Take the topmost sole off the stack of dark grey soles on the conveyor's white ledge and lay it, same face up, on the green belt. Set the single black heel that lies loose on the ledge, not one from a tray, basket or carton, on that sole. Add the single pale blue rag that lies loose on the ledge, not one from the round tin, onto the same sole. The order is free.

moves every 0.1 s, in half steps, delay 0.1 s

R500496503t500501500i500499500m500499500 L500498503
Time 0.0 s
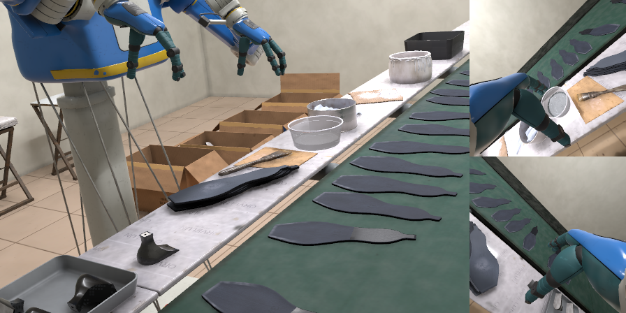C518 R451544520500600500585500447096t515488623i521606624m504606625e349476534 L503568624500600500415500553096t515512623i521394624m504394625e500562707

R499502499500496500500t500512501i500488501m500488500 L493500493500502500500
R497510494500490500500t500511501i500487501 L486504477500504500500
R494522483500482500500t500514501i500487501m500488500 L473510453500510500500
R493534473500474500500t500512500i500488500m500488500 L462514431500514500500
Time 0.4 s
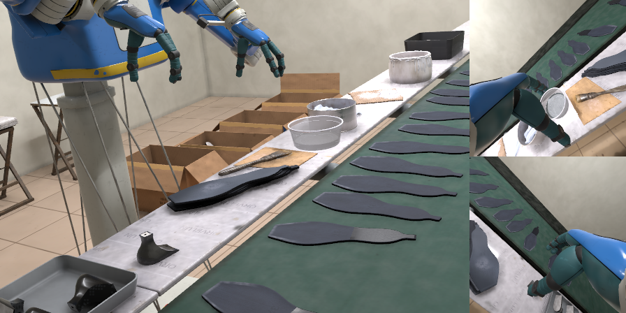C518 R451545519500600500587500450081t515498624i521594625m504596625e349476534 L502569621500600500416500555096t515512623i521394624m504394625e500563705

R490544462500468500500t500513500i500489500m500488500 L450520411499516499500
R490550459499462499500t500512500i500490500m500488500 L445522400499518499500
R489554458499460499500t500512500i500489500m500488500 L442524397499520499500
R489554458499458499500t500510500i500490500m500489500 L442524397499520501500
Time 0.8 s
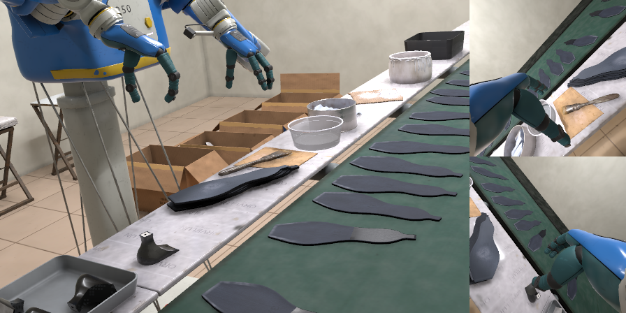C518 R450554512500600500595500470054t515512624i521581626m504582625e349478533 L493573604500600500423500564096t515512623i521394624m504394625e499564692

R489554458500458500500t500507499i500495499m500497499 L441524395499520501500e486496415
R490552459500458500500t500502500i500497500m500496500 L442524397497520500500
R490552459500458500500t500501500i500497500m500498500 L443524398497520500500e486484418
R490554459499458499500t501512498i500489498m500494499 L443524398497520500500e494470418
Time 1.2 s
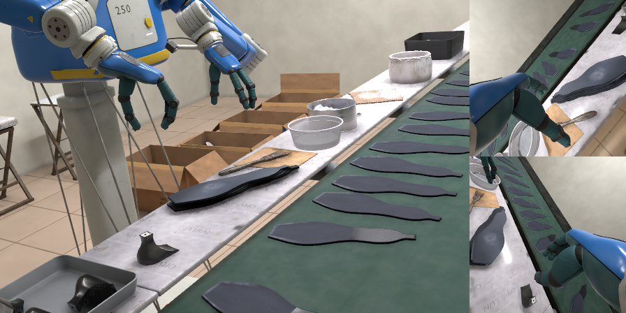C518 R448565504500600501600500496039t515520624i521573625m504575625e351486530 L482578584500600500432500573096t515512623i521394624m504394625e496564675

R490552459497460500500t500499500i500499500m500499500 L445522397497520500500e493466417
R490554459497460500500t500499500 L445522397497520500500e479470417
R490552459497458500500 L442524397499520501500
R489552458500458500500 L442522397499520501500
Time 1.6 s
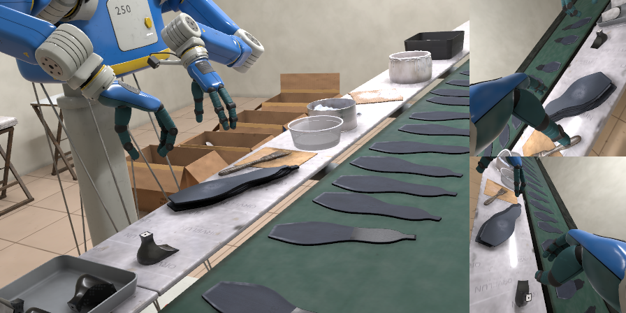C518 R446576495500600500597500523034t515522624i521571625m504572625e356497526 L471584564501600500442500581096t515512623i521394624m504394625e494559659

R489552458499458501500i500501500 L443522401497520500500e466462421
R490554456499458501500 L448520408497518500500e484440422
R492550460497460500500 L459516425497516500500e496430431
R493546465499466499500 L472510446499510501500e497440446
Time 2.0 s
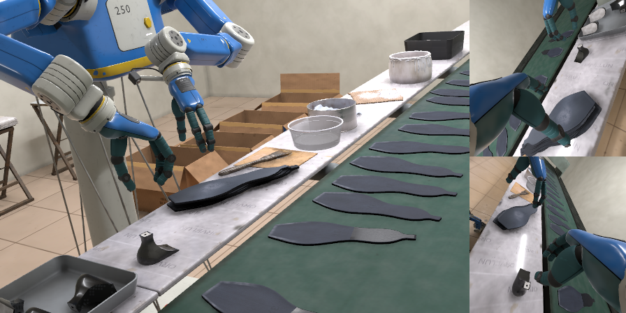C518 R444586486500600500588500548036t515521624i521572625m504573625e364511523 L461588545501600500453501588096t515512623i521394624m504394625e487552644

R494534475497472500500 L483504469497506503500e496462467
R494524483499480501500
R497510492499488501500 L497496500
hold
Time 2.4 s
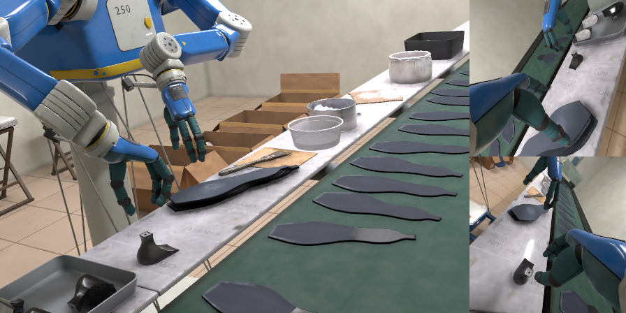C518 R443594481500600500578499563036t515521624i521572625m504573625e375520522 L458590539500600499456501590096t515512623i521394624m504394625e487543637

hold
hold
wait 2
R499494504 L500496506
R497492506 L500494506
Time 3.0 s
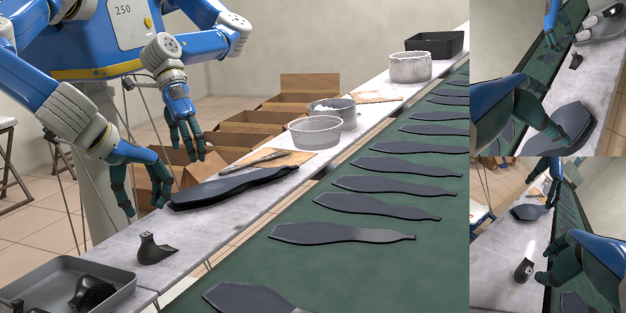C518 R443594480500600500577500563036t515521624i521572625m504573625e377521522 L458590539500600499456501590096t515512623i521394624m504394625e487544637

hold
R497494506500498500500
hold
hold
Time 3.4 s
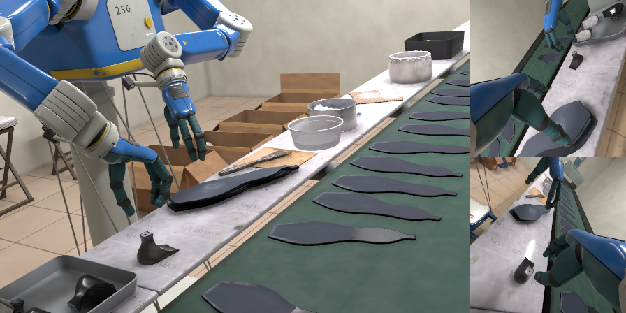C518 R443593481500600500577500564036t515521624i521572625m504573625e376521522 L458589539500600499456501590096t515512623i521394624m504394625e487544637

R496512504500498500500 L506512506e506492497
R493530504500496500500 L511530508e513486499
R490546504500494500500 L520556514e518482499
R493550504500494500500 L525570514e518482501
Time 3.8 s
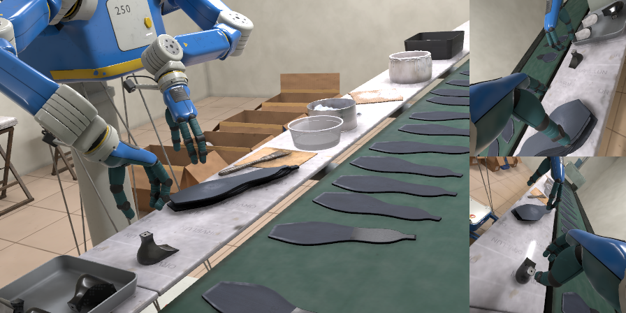C518 R442596481500600500576500565036t515521624i521572625m504573625e377522522 L458592540500600499456501590096t515512623i521394624m504394625e488542637

R494546503 L523572514500500500500e511486500
R497540506 L518564513e504488496
R499530504 L508552508e497490492
R499522504t500505500i500494500m500494500 L504542504e490498490
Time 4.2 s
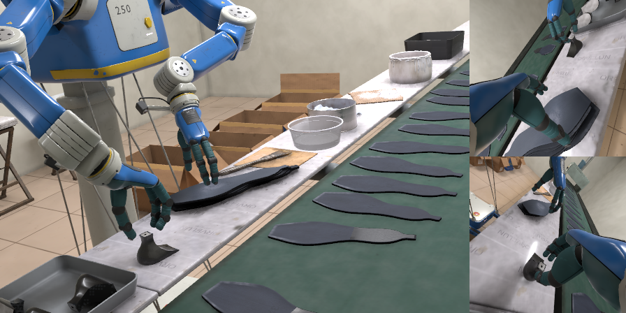C518 R441605481500600501574499567036t515521624i521572625m504573625e381528523 L463605542500600499456501590096t515512623i521394624m504394625e491540638

R499512504t500511500i500488500m500488500 L500532503
Rt500511500i500488500m500488500 L499524504t500495501i500505501m500506500
Rt500510500i500494500m500495500 L500512503t500489501i500512501m500512500
Rt500498500i500497500m500498500 L499504501t500492501i500507501m500512500
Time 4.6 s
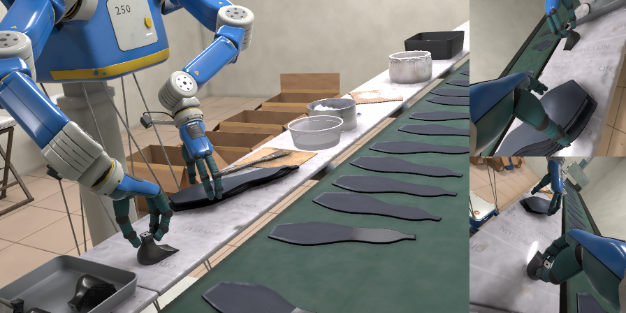C518 R441609481500600501574500567018t515529624i521563626m504563625e383530524 L463613542500600499456501590096t515511623i521395625m504395625e490540637

Rt501510497i499492497m500496498 Lt500498500i500499500m500505500
Rt502522491i499484493m500491496 Lt500492502i500502501m500501500
Rt504532486i499479491m500490495 Lt500477503i500513502m500505501
R500496503 Lt501463501i499523501m500510500
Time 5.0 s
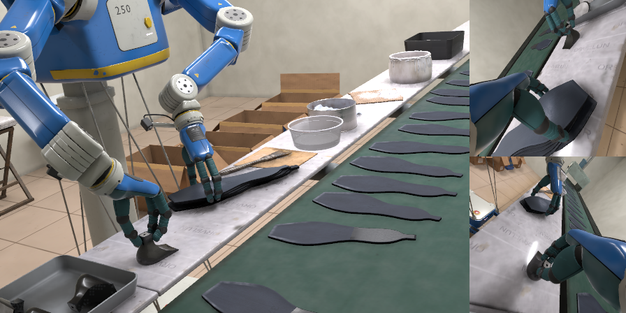C518 R441609481500600500574500567015t515530624i521560625m504561625e382530524 L463614542500600499456501590090t515507624i521401626m504402625e489541637

Rt503531487m501489496 Lt501462500i499523501m500513500
Rt503530487i498479491 Lt501463499
Rm501489495
hold
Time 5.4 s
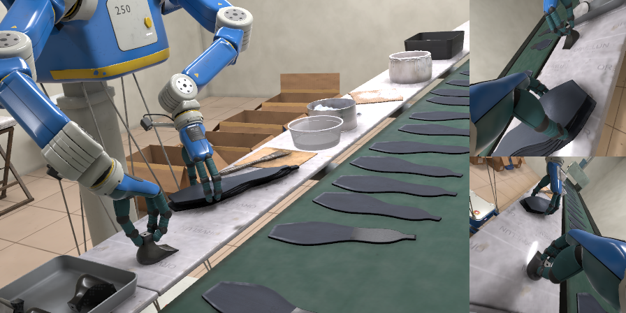C518 R441609481500600500574500567014t515532624i523560625m504561625e383530524 L463614542500600499456501590085t515504625i521404626m504402625e489541637

R499488504 L500490503
R499476504t503528489i497481492m500490496 L500476503
R497460503t502521493i497485495m500492497 L500462503
R497448503 L500450503
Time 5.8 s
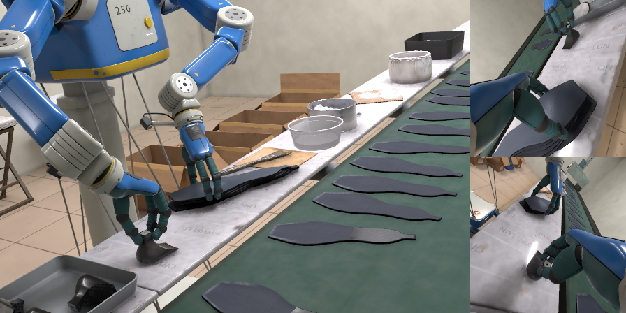C518 R441608481500600500574500567014t515532624i523560625m504561625e382529523 L463612542500600499456501590085t516503625i521404626m503402625e490540637

R499436504i499485494 L499438504
R499424504t503523492i499484494 L499426504e518464493
R500426503 L499426504e517462492
R500436503t503525491 L500438503
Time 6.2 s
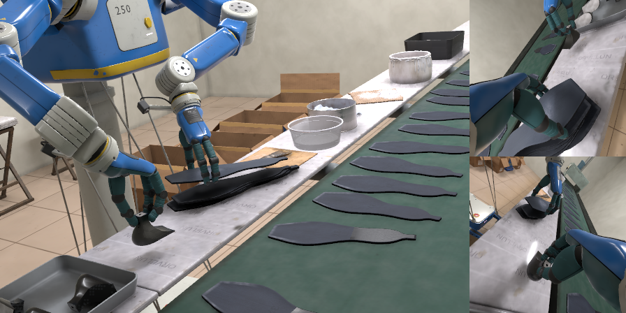C518 R441597481500600500574500567014t515531624i521560625m504561625e377523522 L463602542500600499456501590085t516503625i521404626m503402625e494536637

R500460506t503525490i499484493 L497460503
R499478504i500483493m501492496 L500480503
Rt503526490
Ri500482493m501491496
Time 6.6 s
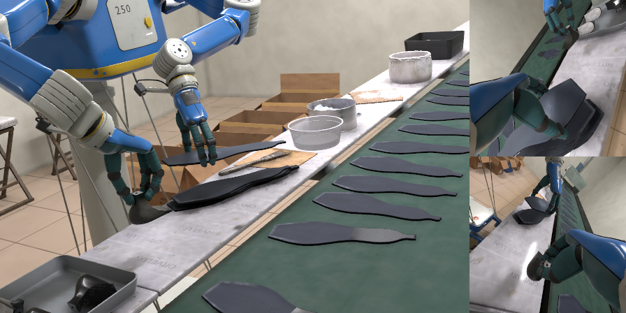C518 R441589481500600500574500567014t515531624i520560625m504561625e374519522 L463594542500600499456501590085t516503625i521404626m503402625e496532637

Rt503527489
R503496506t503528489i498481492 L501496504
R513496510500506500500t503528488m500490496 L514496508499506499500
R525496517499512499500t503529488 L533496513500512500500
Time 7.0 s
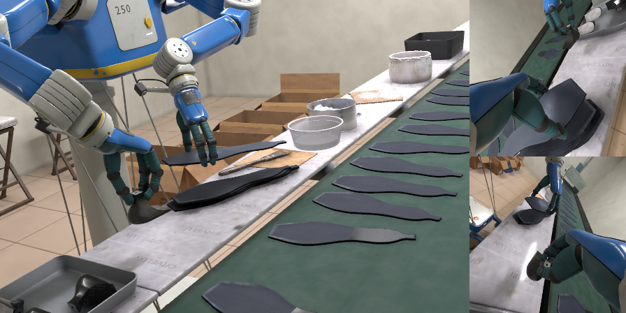C518 R441589481500600500574500567014t515531624i523560625m505561625e374519522 L463594542500600499456501590085t516503625i521404626m503402625e496532637

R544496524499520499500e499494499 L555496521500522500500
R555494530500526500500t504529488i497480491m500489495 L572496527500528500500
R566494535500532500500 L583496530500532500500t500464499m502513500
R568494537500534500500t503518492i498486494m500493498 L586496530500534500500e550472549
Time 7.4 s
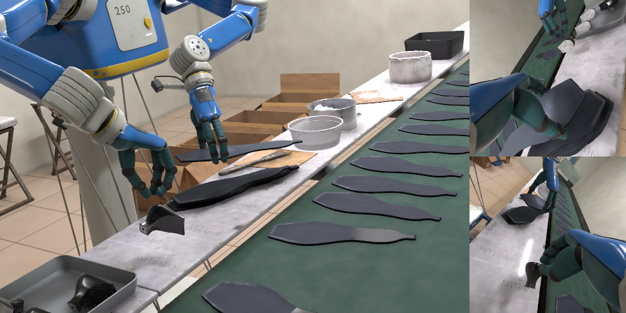C518 R448589484500600500581500558000t515545620i522551622m505554623e374518521 L472594545500600499467501594085t516503625i521404626m503402625e503530643

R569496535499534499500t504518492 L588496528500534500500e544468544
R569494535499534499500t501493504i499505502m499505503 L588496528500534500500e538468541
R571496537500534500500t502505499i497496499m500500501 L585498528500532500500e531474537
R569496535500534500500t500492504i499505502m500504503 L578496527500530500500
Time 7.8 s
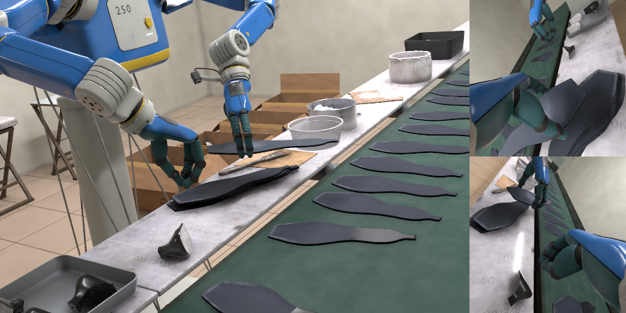C518 R461589490500600500592500539000t515546620i523551623m505552623e375517521 L489594550500600499489501599085t515503625i522404626m505402625e512525652

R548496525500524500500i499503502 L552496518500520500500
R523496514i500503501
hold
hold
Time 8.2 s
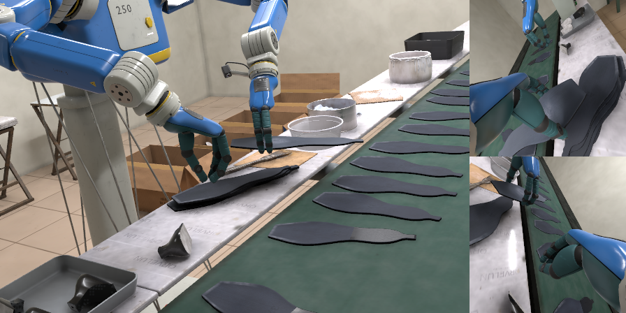C518 R471589495499600500597501523002t515539624i521556626m505556626e378516521 L500594553500600499503501600085t515503625i522404626m505402625e515522656

Rt500499500i500501500m500501500 L497496503
R496496501501504499500t500487500i500513500m500513500
R494496500503510497500t500478500i500519500m500519499
R489498497508518494500i500519500
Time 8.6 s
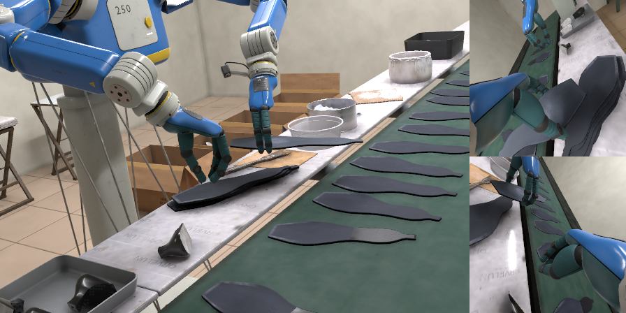C518 R471589495500600500597500523007t515536624i521559625m505558626e378516521 L499594553500600499503501600085t515503625i522404626m505402625e515522656

R482498496511524492500t500488500m500512500 Lt502465499i498523501m500514500
R475498492514530489500
R472500489516532487500
R472500489517534486500
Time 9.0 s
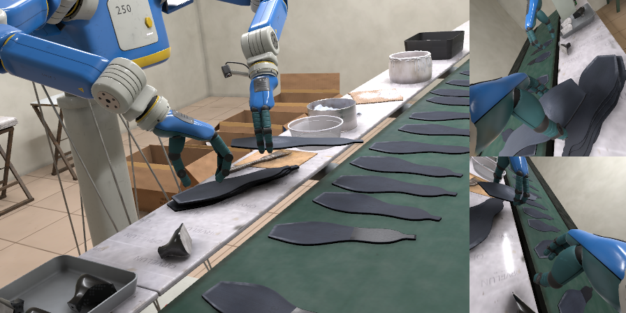C518 R468589494505600507599494508045t515517625i521577625m505577625e373516521 L500594553500600499503501600085t515503625i521404626m504402626e516522656

R472502489517536486500
R473500490516538487500
R472502489516536487500
R473500490517536486500
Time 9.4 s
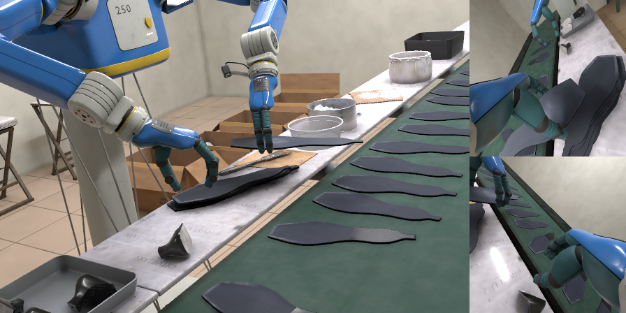C518 R464590491516598515598486484046t515516625i521577625m505578625e365516523 L499594553500600499503501600085t515503625i521404626m504402626e516522656

R470502490517536486500
R470500490517536486500
R472500492516536487500
R472502492516536487500
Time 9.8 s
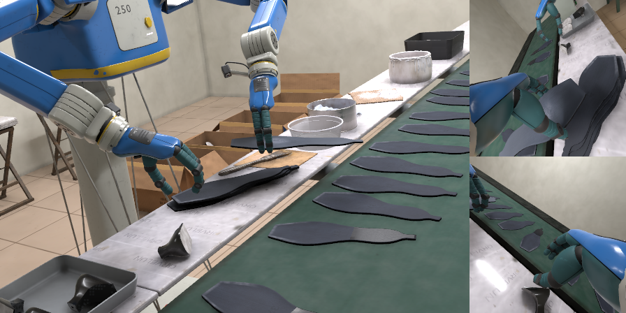C518 R459590489529593520590481460046t515516625i521578625m505578625e358515525 L499594553500600499503501600085t515503625i521404626m504402626e516522656

R472502492516536487500
R472504492517536486500
R473502490517536486500
R475504492517536486500
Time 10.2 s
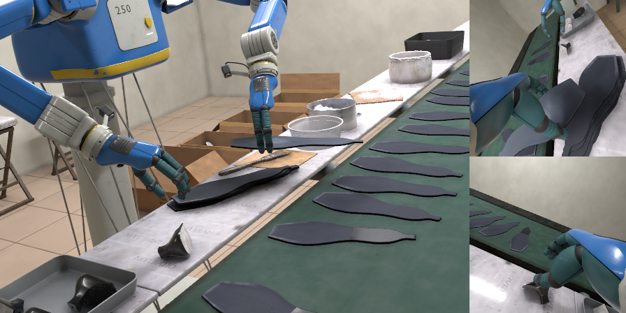C518 R454591487542588522576479438046t515516625i521578625m505578625e352515527 L499594553500600499503501600085t515503625i521404626m504402626e516522656

R475504494516536487500
R475506494516536487500
R475506494516536487500
R476510496517536486500e486508508
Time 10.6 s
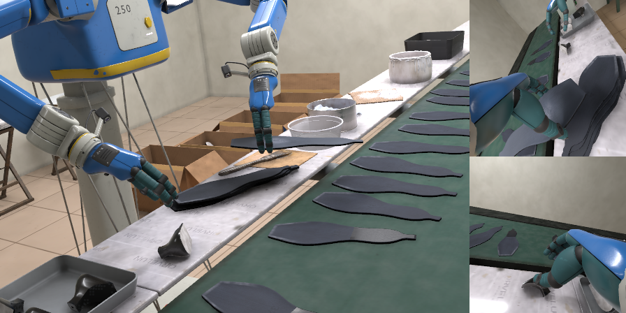C518 R450592485554582519557481420046t515516625i521578625m505578625e348516530 L499594553500600499503501600085t515503625i521404626m504402626e516522656

R476512496517536486500e492508506
R475514494517536486500e490510507
R473518493516536487500
R472524494516536487500
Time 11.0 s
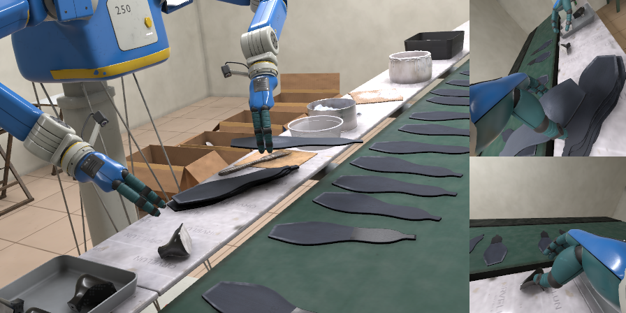C518 R446595483565574514535487407046t515516625i521578625m505578625e345517531 L499594553500600499503501600085t515503625i521404626m504402626e516522656

R475524497516536487500
R477524497516532487500
R482522499513528490500
R484516499510522493500
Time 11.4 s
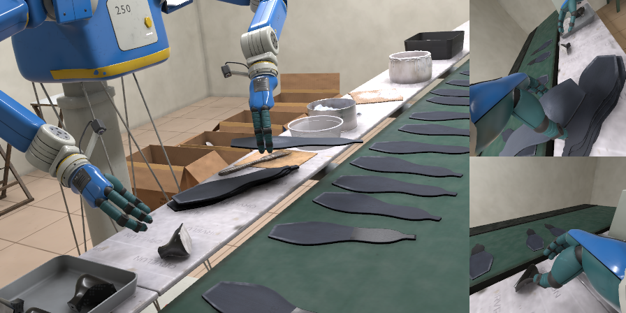C518 R441600481574567505512495401046t515516625i521578625m505578625e343520533 L499594553500600499503501600085t515503625i521404626m504402626e516522656

R490510501507514496500
R494504503503508497500
hold
hold
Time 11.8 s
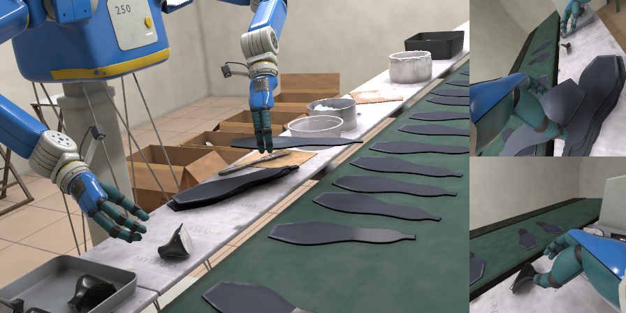C518 R440603481577564501501500400046t515516625i521578625m505578625e343523534 L499594553500600499503501600085t515503625i521404626m504402626e516522656

hold
R510506501
R518518501
R528530503
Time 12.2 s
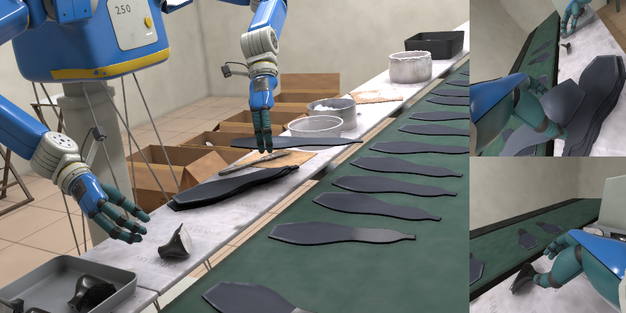C518 R440604480577564500500500400046t515516625i521578625m505578625e343524534 L499594553500600499503501600085t515503625i521404626m504402626e516522656

R531532503
R528532503
R523526503
R516520504
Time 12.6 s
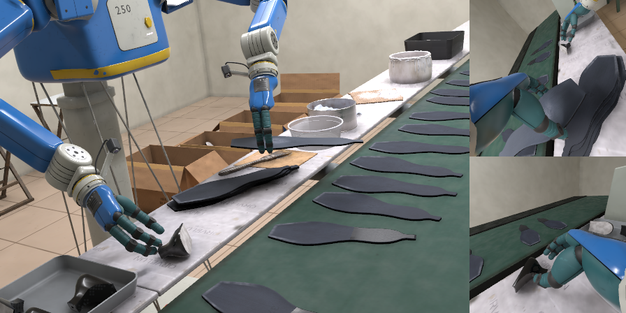C518 R446610480577564500501500400046t515516625i521578625m505578625e348531534 L499594553500600499503501600085t515503625i521404626m504402626e516522656

R510516504t500506500i500495500m500495500
R506514503
R506514503i500495500m500495500
Rt501504500m500499500
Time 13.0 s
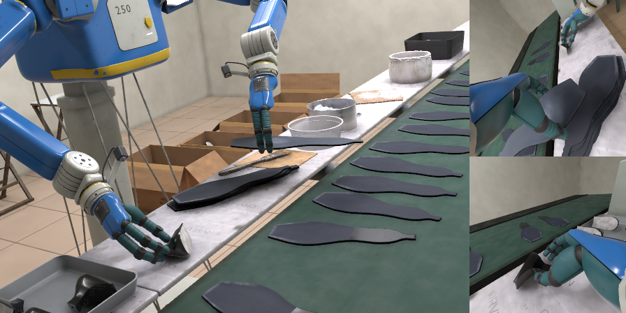C518 R448614481577564500501500400037t515521625i521573625m505573625e350536534 L499594553500600499503501600085t515503625i521404626m504402626e516522656

R501502504t501510498i500494499m500497499
Rt500500499i500499500m500499500
Rt500504500i500496500m500495500
Ri500497501
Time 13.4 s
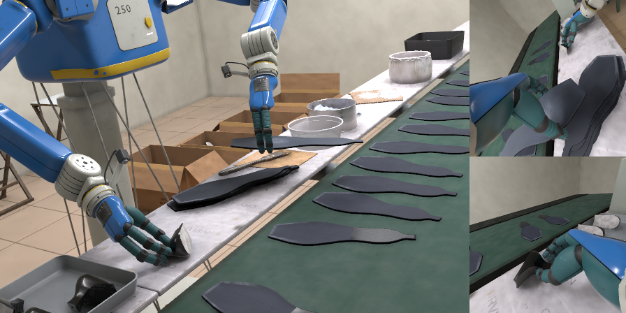C518 R449615481577564500500500400029t515526623i521570625m505571625e351537535 L499594553500600499503501600085t515503625i521404626m504402626e516522656

R499496501t500502501i500496500m500495500
Rt500503500i500495500m500495500
Rt500504500i500494500m500495500
Rt500504500m500495500
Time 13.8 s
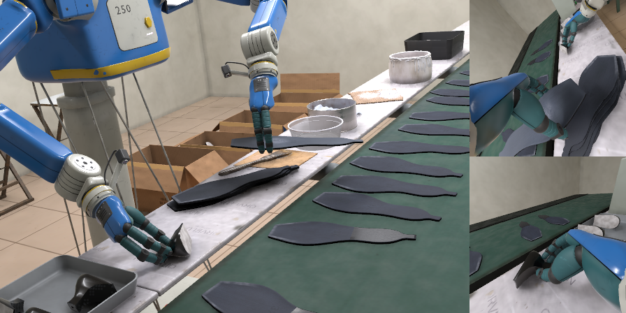C518 R448615481577564500500500400022t515528624i521565625m505565625e351537535 L499594553500600499503501600085t515503625i521404626m504402626e516522656

Rt500504500i500494500m500495500
Rt500501500i500498500m499500500
Rt501513496i499491497m500497498
Rt502526490i499484493m500493496
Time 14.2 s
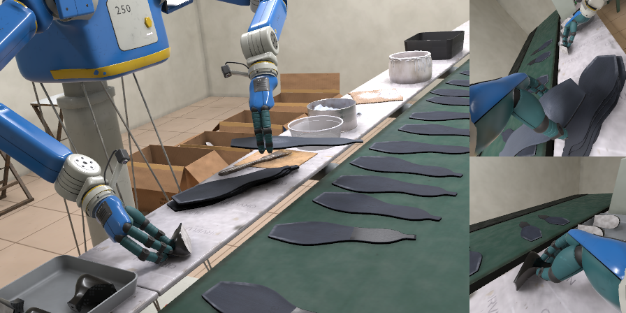C518 R448615481577564500500500400018t515529625i521562626m504563626e351537535 L499594553500600499503501600085t515503625i521404626m504402626e516522656

R500494503t504534485i499478490m500489495
R500484503t504532486
R500470503i498478490m500488495
R499456501i496481492m501486494
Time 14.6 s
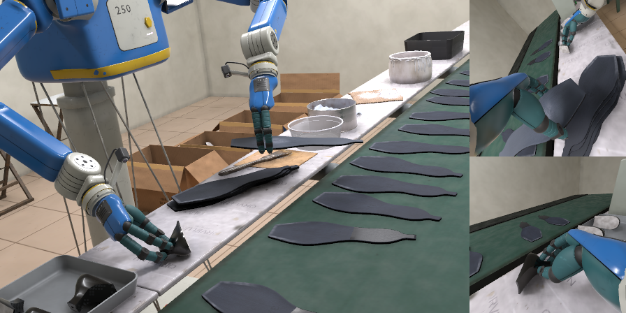C518 R449614481577564500500500400009t515535623i524556624m504563626e351536534 L499594553500600499503501600085t515503625i521404626m504402626e515522656

R497448503t503525489i496488495m502483492
R499436501t501517493i496496499
R500430503t500514494i497499500m502482492e499430479
R500436503t501515494
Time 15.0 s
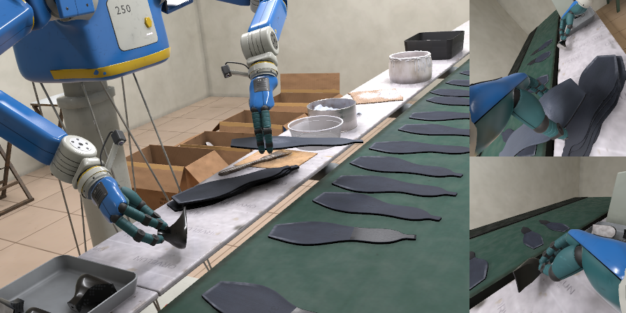C518 R448604480577564500500500400003t516539622i522549622m504565626e349528532 L499594553500600499503501600085t515503625i521404626m504402626e515522656

R500450503i499500500m501483492
R500470503
hold
hold
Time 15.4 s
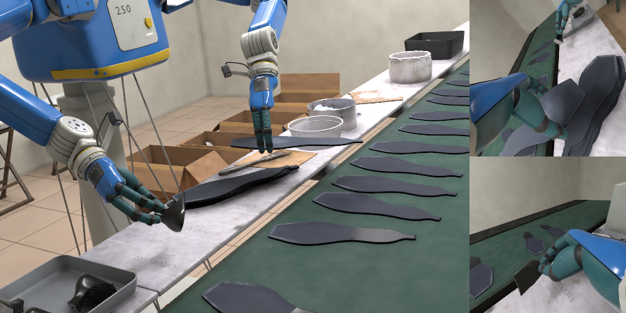C518 R449596480577564500500500400004t516537623i521549622m505564626e349518529 L499594553500600499503501600085t515503625i521404626m504402626e516522656

hold
R500496506499496501500
R501494507494492503500
R504492507490486504500t501517493i500501500m500483492
R507492510486482506500
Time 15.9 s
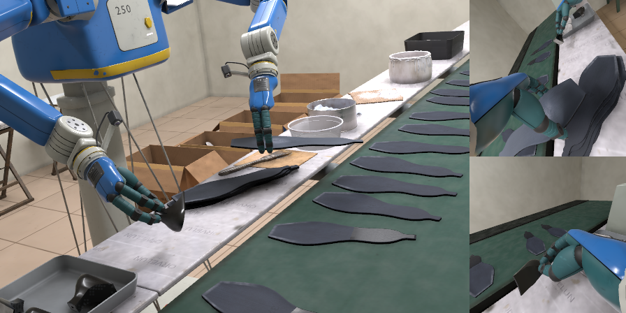C518 R449596481576565501503499400004t516537623i521549622m505564626e349518529 L499594553500600499503501600085t515503625i521404626m504402626e516522656

R508492511483478508500
R510492513480476511500
R508492511477474511500
R510492513479472510500
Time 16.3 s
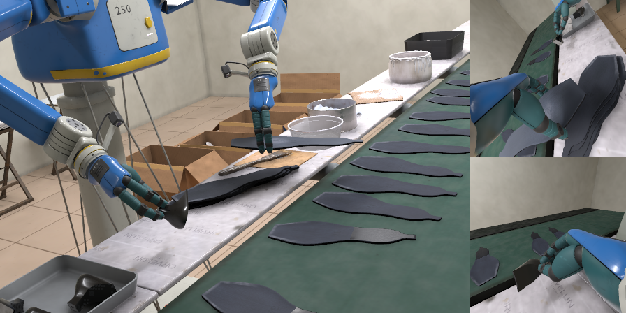C518 R450596482572569504516489402004t517538623i521551622m503563625e349518529 L499594553500600499503501600085t515503625i521404626m504402626e516522656

R510492513479472510500
R510492513480474511500t499517493m502483492
R511492514479474510500
R511490514479474510500
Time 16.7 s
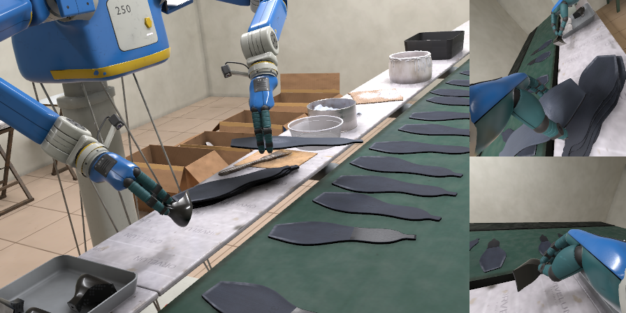C518 R452595484566575506534478409004t517538623i521551622m503563625e349518529 L499594553500600499503501600085t515503625i521404626m504402626e516522656

R511490514479472510500
R510490513480474511500t498517494i500501501
R510492513480474511500
R511490514479474510500
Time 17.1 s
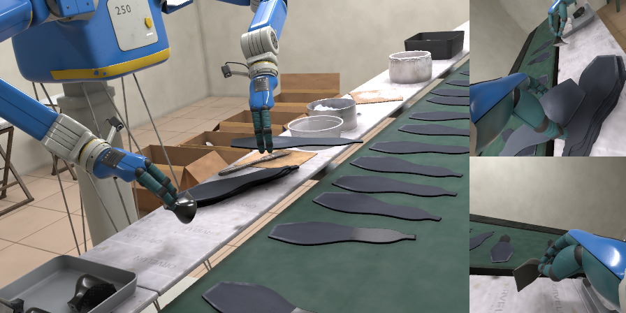C518 R454595486559580507551469420004t517538623i521551622m503563625e349519530 L499594553500600499503501600085t515503625i521404626m504402626e516522656

R511490514479472510500
R510492516479472510500t497515493
R510492516480474511500
R510492516480474511500t496514494i500501501
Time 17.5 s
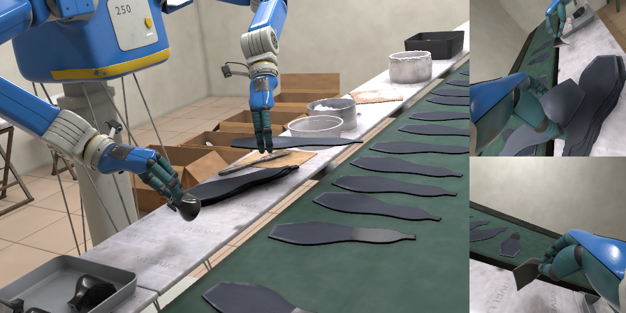C518 R456594488552585505567463435005t517538623i521552623m503563625e349521530 L499594553500600499503501600085t515503625i521404626m504402626e516522656

R511490514479474510500t496515494
R511492514479474510500t496516493i500499500m502483491
R511492514479474510500
R513490516479472510500i500499499e507514501
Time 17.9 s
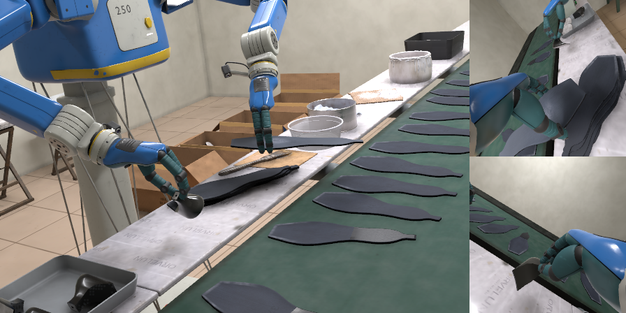C518 R458593490546589502579461453005t516537623i521552624m503563625e348525531 L499594553500600499503501600085t515503625i521404626m504402626e516522656

R511492517480472511500e510510499
R511490517480472511500t496518493e511508497
R510492516480474511500e508512500
R511490514479474510500e510508499
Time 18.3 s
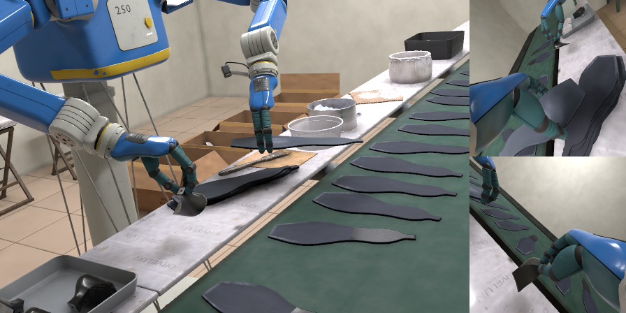C518 R459593493539592498588462473006t516536623i521552623m504563625e350527531 L499594553500600499503501600085t515503625i521404626m504402626e516522656

R511492514479474510500e514510497
R511492517479474510500
R511494517480474511500
R511492517479472513500i500501501
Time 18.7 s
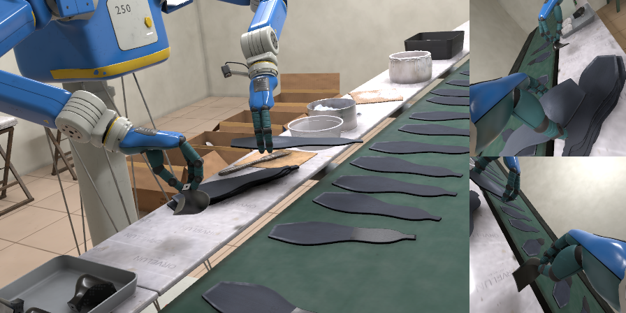C518 R461592494534594491594466494006t516536623i521552623m504563625e352528531 L499594553500600499503501600085t515503625i521404626m504402626e516522656

R510492516477472511500
R510490516479472510500
R508492517479474510500
R510492516480474511500i500499500
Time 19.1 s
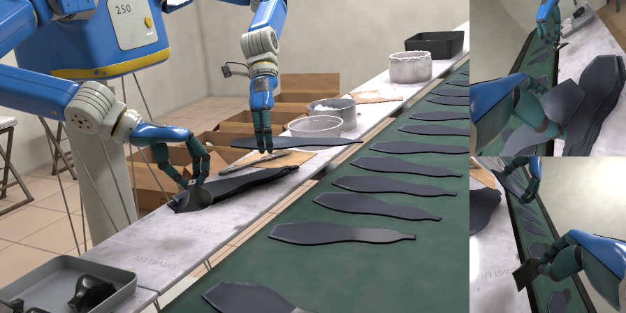C518 R463591497529594483595474515006t516536623i521552624m504563625e354528530 L499594553500600499503501600085t515503625i521404626m504402626e515522656

R508494514482476510500
R507494513486480508500
R504496510489486506500
R501494507493492504500
